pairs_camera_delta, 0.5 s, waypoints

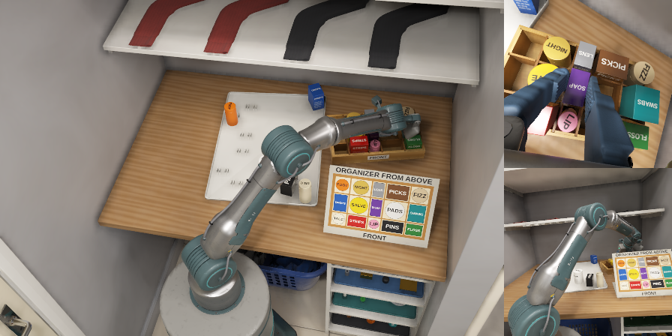R 420 -143 1888, 6 0 100, 100 -7 -6, 32. Base. Camera 1526, -9 -60 -79

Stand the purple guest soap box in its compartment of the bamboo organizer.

position x=+0 y=+1 z=+0 rotation rx=-0.1 ry=+0.0 rz=+0.0 grip=+15 | base forward=+0 left=+0 turn_left=+0.0
